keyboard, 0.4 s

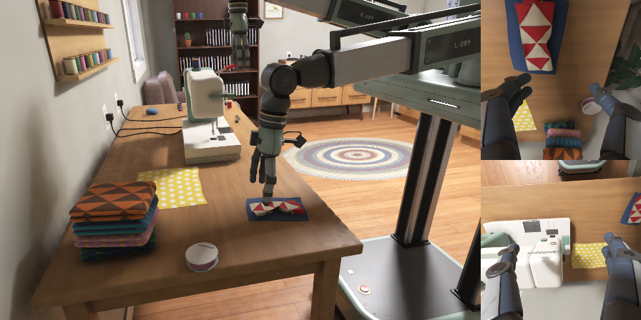R -6 94 1063, 0 100 0, 21 0 -98, 126, tips 0 -75 146, 12 74 147, -12 74 147. L 42 333 622, -14 99 -4, 12 -2 -99, 91, tips 0 54 146, 12 -53 147, -12 -54 147. Camera 432, -1 39 92, 100 2 0

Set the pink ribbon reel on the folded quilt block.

L> a61 f3 s67 k2 q7 j9
